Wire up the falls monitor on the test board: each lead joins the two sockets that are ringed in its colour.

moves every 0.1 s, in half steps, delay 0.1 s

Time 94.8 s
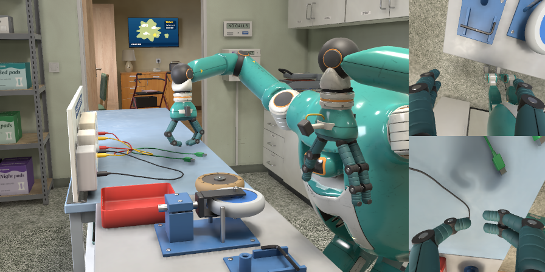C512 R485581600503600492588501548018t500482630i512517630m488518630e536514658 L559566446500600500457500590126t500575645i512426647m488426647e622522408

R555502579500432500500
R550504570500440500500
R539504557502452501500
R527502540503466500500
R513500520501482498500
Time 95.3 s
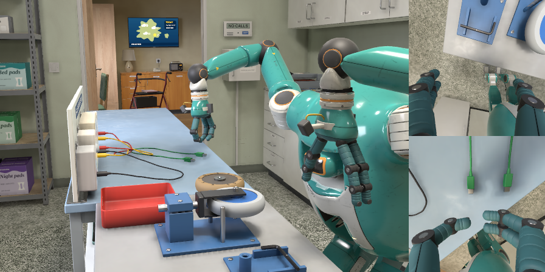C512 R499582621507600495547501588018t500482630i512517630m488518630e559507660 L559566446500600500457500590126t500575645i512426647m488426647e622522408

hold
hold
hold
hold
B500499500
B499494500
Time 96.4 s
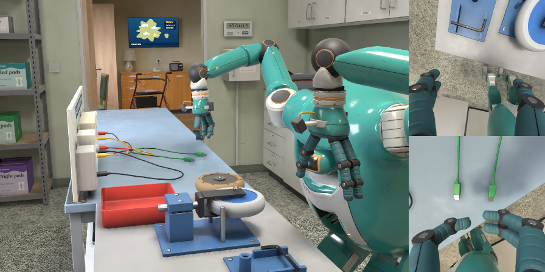C512 R499582632508600496539500592018t500482630i512517630m488518630e559506668 L558566454500600500457500590126t500575645i512426647m488426647e620522416

B495477501
B497484501
B498492501
hold
hold
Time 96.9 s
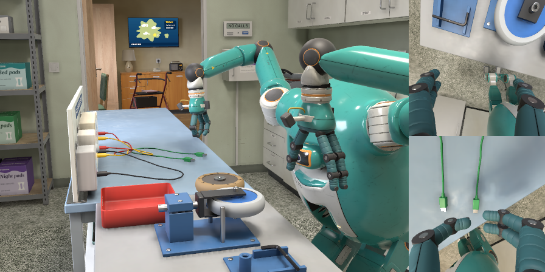C512 R496582643508600496539500592018t500482630i512517630m488518630e556506679 L555565465501600500456501590126t500575645i512426647m488426647e618522427

hold
hold
hold
hold
hold
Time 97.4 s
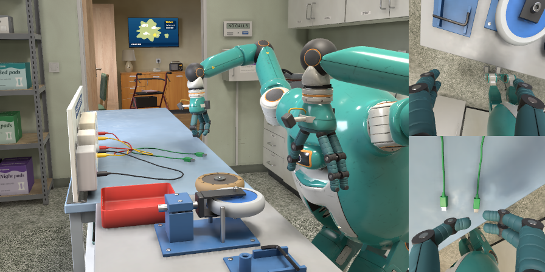C512 R496582642508600496539500592018t500482630i512517630m488518630e556506679 L556566465500600500456500590126t500575645i512426647m488426647e618522427

R501500486500482500500t500497500i500503500m500502500
R501500468500462500500
R501500453500446500500
R500500440500432500500
R501500436500426500500
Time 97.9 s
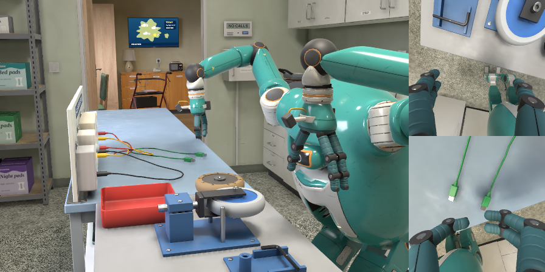C512 R496582634509600499508500600023t500479630i512520630m488519630e551508679 L556566465500600500456500590126t500575645i512426647m488426647e618522427

R503500437500426500500
R501500438500426500500
R501500438500426500500
R503500437500426500500
R501500436500426500500
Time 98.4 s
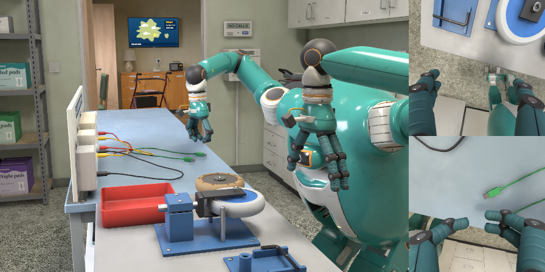C512 R497582617507600505440500580024t500479630i512520630m488520630e533515678 L556566465500600500456500590126t500575645i512426647m488426647e618522427

R503502437500426500500
R503502437500426500500
R503500437500426500500
R501500438500428500500e426536452
R501500438500426500500
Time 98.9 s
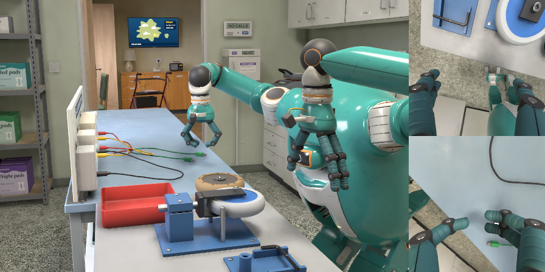C512 R497582599502600509402500521024t500479630i512520630m488520630e511527670 L556566465500600500456500590126t500575645i512426647m488426647e618522427

R501500438500426500500
R501500438500426500500
R503500440500428500500
R503500442500432500500e457520440
R501500448498438499500
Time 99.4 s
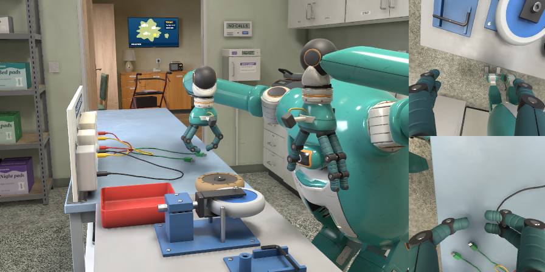C512 R498582582496600508412500453024t500479630i512520630m488520630e494536653 L556566465501600500456500590126t500575645i512426647m488426647e618522427

R501500458498450499500
R502500471500464500500
R499500484499482502500
R499500494499494502500
hold
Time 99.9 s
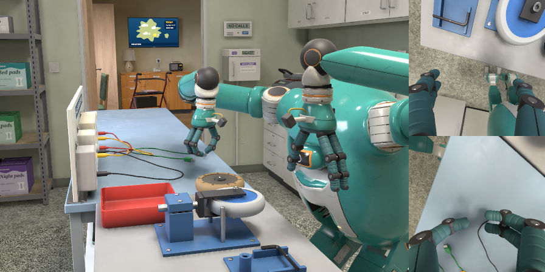C512 R498582574493600506433500425024t500479630i512520630m488520630e487539643 L556566465500600500456500590126t500575645i512426647m488426647e618523427

hold
hold
B499498500
B498494500
B496489500
B494484499
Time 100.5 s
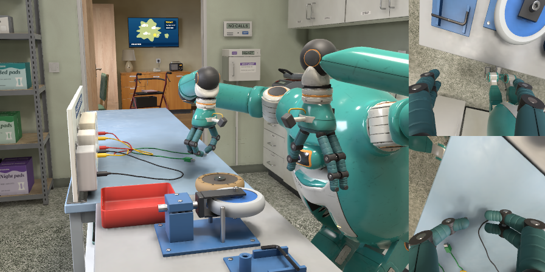C512 R498582575493600506434500425024t500479630i512520630m488520630e487539644 L556566466500600500456500590126t500575645i512426647m488426647e618523428

B492480499
B491476499
B489473499
B488470499
B488468499
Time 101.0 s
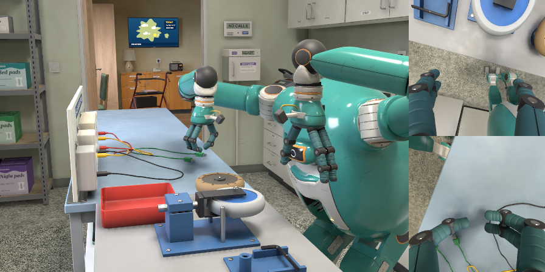C512 R497582590493600506433500426024t500479630i512520630m488520630e487539657 L554566480501600500457500590126t500575645i512426647m488426647e617523441

B487466499
B486464499
B486463499
B486463499
B486464499
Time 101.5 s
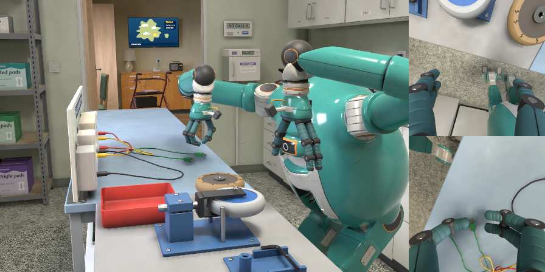C512 R495582611493600506433500426024t500479630i512520630m488520630e485539678 L552565501500600500457500590126t500575645i512426647m488426647e614523461

B486464499
B487466499
B488468499
B488470499
B489473499
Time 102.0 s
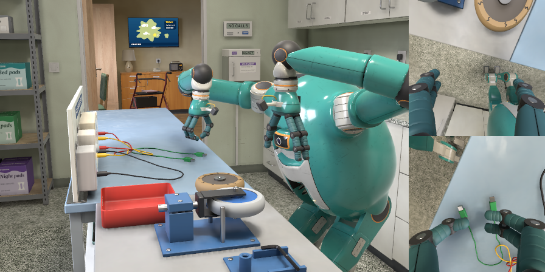C512 R494582632493600506433500426024t500479630i512520630m488520630e484539699 L550565522500600500457500590126t500575645i512426647m488426647e612523482

B491477499
B493481499
B495485500
B496489500
B497494500
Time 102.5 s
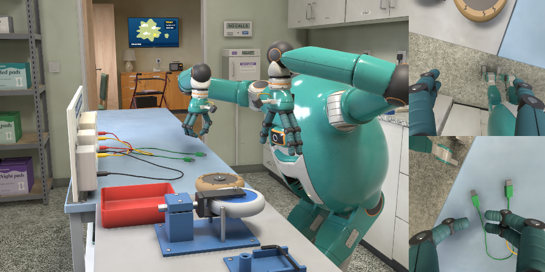C512 R493582644493600506432500426024t500479630i512520630m488520630e483539712 L549565534500600500458500591126t500575645i512426647m488426647e611523495

hold
hold
hold
hold
hold
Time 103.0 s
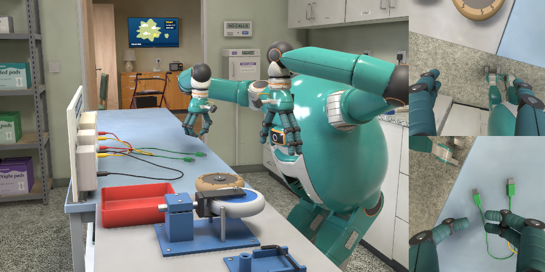C512 R493582645493600506432500426024t500479630i512520630m488520630e483539714 L549566534500600500458500591126t500575645i512426647m488426647e611523496

hold
hold
R501500498500518500500
R501502498500536500500
R501504498500554500500
R502504497500568500500
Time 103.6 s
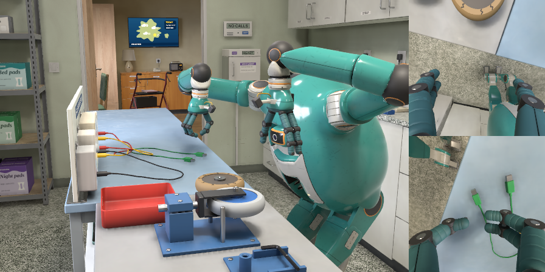C512 R493582645494600507423500436024t500479630i512520630m488520630e483539713 L549566535500600500458500591126t500575645i512426647m488426647e611523496

R504504495500572500500
R502504497498572499500
R502504497498574499500e502492501
R502502497500574500500
R502502497500574500500
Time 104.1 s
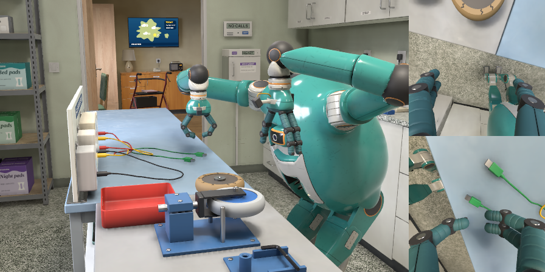C512 R494583644500600509400500498024t500479630i512520630m488520630e483539712 L549566535500600500458500591126t500575645i512426647m488426647e611523496

R502504497500574500500
R504504498501574498500
R504504498498574499500e506490509
R502504497498572499500
R502502497500572500500
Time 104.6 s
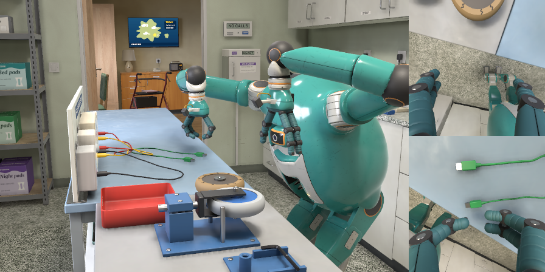C512 R495584643506600507423500563024t500479630i512520630m488520630e483537713 L549566535500600500458500591126t500575645i512426647m488426647e611523496

R504504498500574500500
R504504498500574500500
R504504498500574500500e508492513
R504504498500572500500
R502502497500568500500
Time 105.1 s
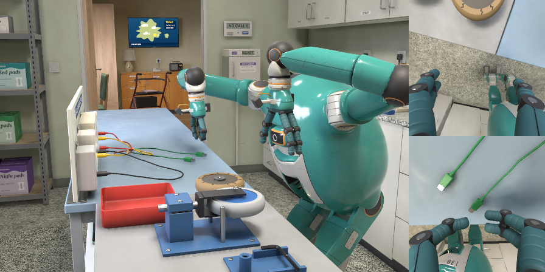C512 R496585642508600502482500598024t500479630i512520630m488520630e485536716 L549566535501600500458500591126t500575645i512426647m488426647e611523496

R501502498498562499500
R503502500498550499500
R503502500500536500500
R501502498500518500500
hold
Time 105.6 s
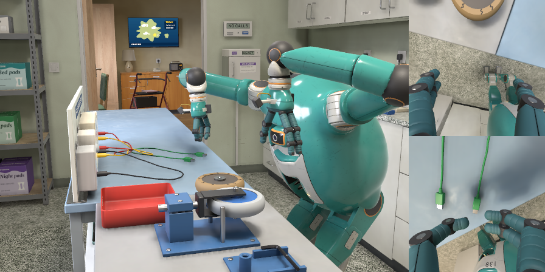C512 R497586642508600497533500594024t500479630i512520630m488520630e486535718 L549566535500600500458500591126t500575645i512426647m488426647e611523496

R500500500501500498500
hold
R500500500500500500500
R499502502t500498500i500502500m500502500
R496510502500502500500e504494505
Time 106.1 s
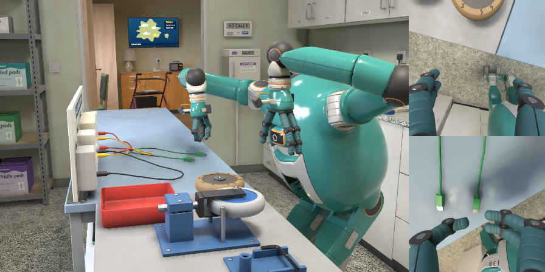C512 R497586641508600497535500594024t500479630i512520630m488520630e486535718 L549566535500600500458500591126t500575645i512426647m488426647e611523496

R492522504m500502500e504498505
R488532506499504502500e504510508
R487542508499506502500
R488546506500506500500
R489544504
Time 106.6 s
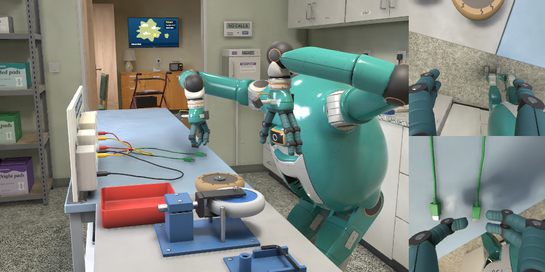C512 R495593643508600496538500592027t500477630i512522631m488522630e487536720 L549566535501600500458500591126t500575645i512426647m488426647e611523496

R494536501
R499524502
R500512500
hold
hold
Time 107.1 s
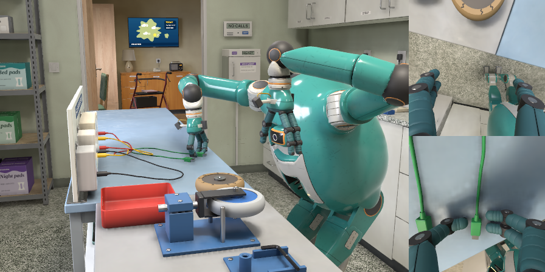C512 R493601643508600496540500592027t500477630i512522630m488522630e487540721 L549565535500600500458500591126t500575645i512426647m488426647e611522496

R501502498t500505500i500497501m500496500
Rt500506500i500496501m500495500
hold
Rt500503500i500496501m500495500
Rt500502500i500496501m500495500
Rt500502500m500495500
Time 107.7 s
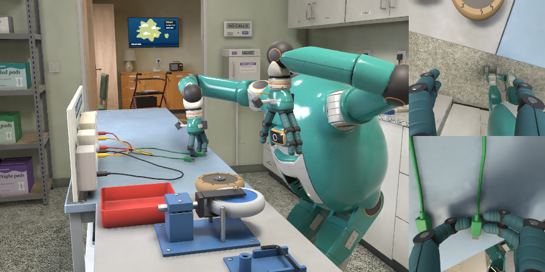C512 R494601643508600497540500592017t500483629i512518629m488517630e487540720 L549566535500600500458500591126t500575645i512426647m488426647e611523496

Rt500503500i500496501m500495500
R500500500500502500500t500498500i500496501m500501500
Rt500498500i500496501m500501500
R500502500500500500500i500496501
Ri500496501
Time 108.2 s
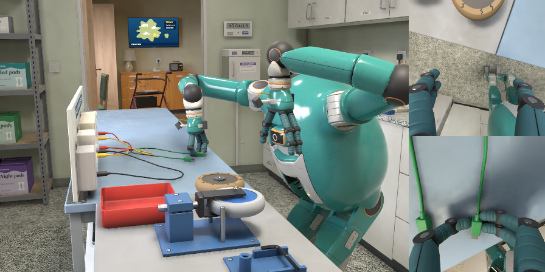C512 R494601643508600497540500591013t500483630i512512630m488514631e487540720 L549566535500600500458500591126t500575645i512426647m488426647e611523496

Ri500496501
Rt500505498i500498499m500497498
Rt500513493i500493496m500490495
Rt500520487i500488492m500485491
R500496500t500521486i500485490m500483490
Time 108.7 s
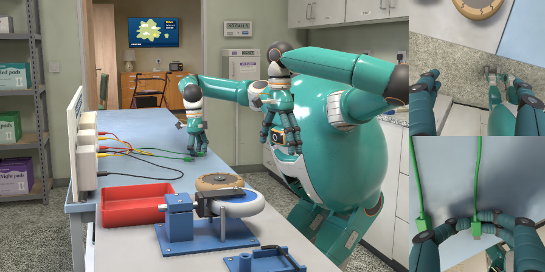C512 R494601643508600497540500592009t500484629i512509630m488513630e487540720 L549566535500600500458500591126t500575645i512426647m488426647e611523496

R500470500
R498440499500506500500i500485491m500482490
R491422498500534500500t500520486i500484491
R478420496500564500500
R450442493500578500500e504472495
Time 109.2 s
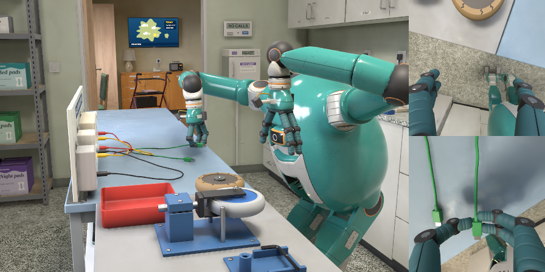C512 R493590643507600496550500587008t500486629i512508629m488513630e488536721 L549566535500600500458500591126t500575645i512426647m488426647e611523496

R426468489498580499500
R412488486498580499500
R411498485500580500500
R408502486500580500500
R408502486500580500500
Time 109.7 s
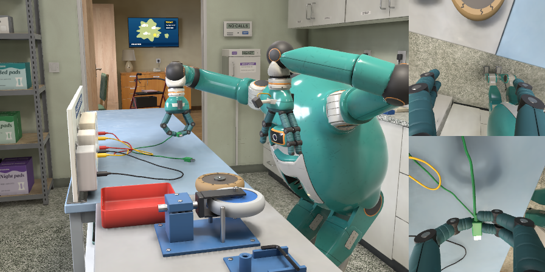C512 R473581640503600492596500528008t500486629i512508630m488513630e487533718 L549566535500600500458500591126t500575645i512426647m488426647e611522496

R410502487500580500500
R410502487500580503500e483500462
R408502486500580503500e484494458
R409500484499578502500e480500450
R409500484499578502500
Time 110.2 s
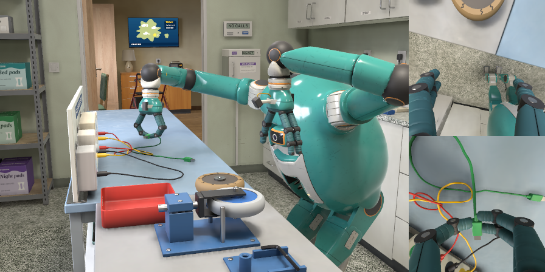C512 R448582635496600493589500454008t500486629i512508630m488513630e482534707 L549566535500600500458500591126t500575645i512426647m488426647e611523496

R410504487500578500500
R415510486500572500500
R424516485499560502500
R437526487500534503500
R453530492
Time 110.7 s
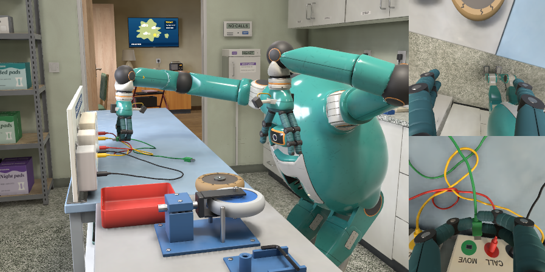C512 R424584631493600497539500408008t500486629i512508630m488513630e477536690 L549566535500600500458500591126t500575645i512426647m488426647e611523496

R474520495
R491506498499500502500
hold
R502500501
hold
